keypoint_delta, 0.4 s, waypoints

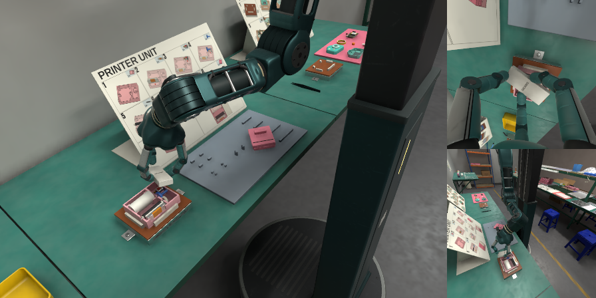R -188 494 568, -27 96 1, 48 14 -87, 41, tips 0 -34 152, 22 13 153, -23 13 153. Base. Camera 590, -5 62 79, 100 7 0

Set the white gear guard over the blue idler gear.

R499504469498492512501502555t500500500i493496497m507496497
